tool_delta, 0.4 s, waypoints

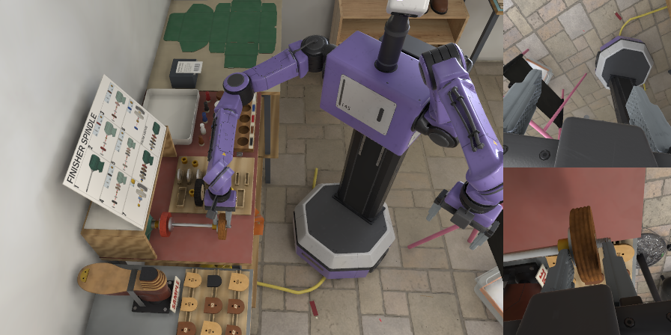R -142 1213 644, -4 98 -17, 100 3 -6, 34. L 420 854 422, 0 100 0, -73 0 69, 94. Camera 1347, -3 82 57, 100 4 0

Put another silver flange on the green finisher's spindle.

R512497472499502490500 L500500500500500500500
